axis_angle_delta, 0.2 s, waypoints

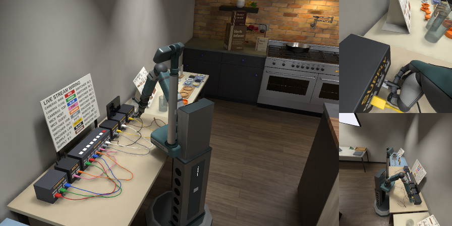R 568 24 885, 20 58 -79, 38 -79 -49, 2, tips 18 33 107, 20 55 109, 7 45 62. Base. Camera -1132 1162 2043, 65 -59 -48, -66 -75 3

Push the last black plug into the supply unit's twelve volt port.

position: 0.4 0.2 0.0; rotation: 0.11 -0.99 0.00 1.4; gripper: 0.0; thumb: -0.1 0.3 -0.3; index: 0.0 -1.0 -0.7; middle: 0.0 -0.1 0.0
base: 0.0 0.0 0.0
